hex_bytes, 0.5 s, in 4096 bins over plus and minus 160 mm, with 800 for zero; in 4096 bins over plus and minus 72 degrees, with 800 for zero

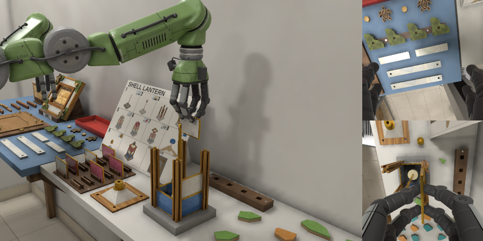R 25 283 935, -1 100 -1, 77 1 64, 0, tips 18 -8 146, 18 7 146, -18 7 146, -18 -8 146. L -520 337 1402, 0 100 0, 47 0 -88, 126, tips 18 74 147, 18 -74 147, -18 -74 147, -18 74 147. Base. Camera 561, 0 30 95, 100 -1 0

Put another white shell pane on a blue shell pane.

7908398FB800800800FFC8008008008008008008008008008008008007FC8037FE800800800000800800800800800800800800800800800800800800800
